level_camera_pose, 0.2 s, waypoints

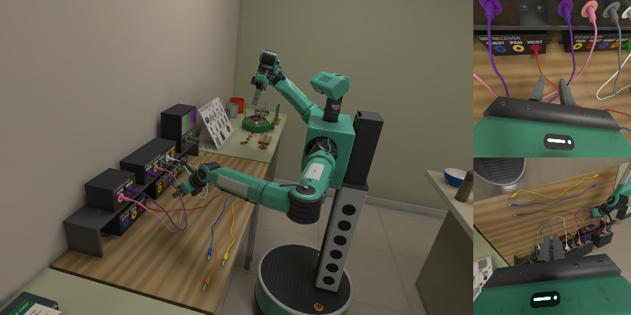R 113 332 1361, -23 93 -29, -25 -35 -91, 5. L -187 654 1036, -62 70 35, 50 0 87, 29. Base. Camera 785, 3 42 91, 100 -8 0
R528583590477593471475465409005 L453664509438570535550500587029 B500500500

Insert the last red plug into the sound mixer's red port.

R528583590477593472476467409008 L464662521447570547566500575029
